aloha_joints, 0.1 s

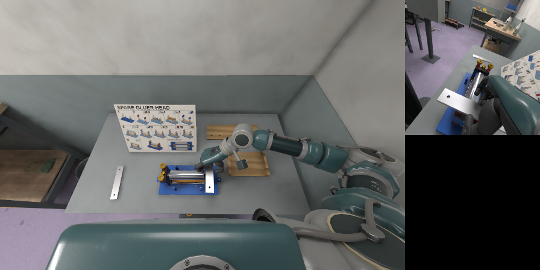R joints 46 54 -78 124 89 -56 -25, 271 -33 180, -33 1 -94, 1 100 1, 27, tips 16 18 107, 16 76 108, 6 44 75, -10 40 66, -21 39 59. Torso joints 849. Base. Head 0 60. Camera 120 -4 754, 50 0 -86, 0 -100 0
[0.805, 0.941, -1.365, 2.168, 1.545, -0.983, -0.439, 0.28, 0.016, 0.018, 0.107, 0.016, 0.076, 0.108, 0.006, 0.044, 0.075, -0.010, 0.040, 0.066, -0.021, 0.039, 0.059, 0.849, 0.000, 0.000, 0.000, -0.001, 1.040]

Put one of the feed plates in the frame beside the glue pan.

[0.802, 0.955, -1.366, 2.203, 1.478, -0.959, -0.422, 0.28, 0.017, 0.017, 0.107, 0.016, 0.076, 0.108, 0.006, 0.043, 0.075, -0.010, 0.040, 0.066, -0.021, 0.039, 0.059, 0.849, 0.000, 0.000, 0.000, -0.002, 1.040]
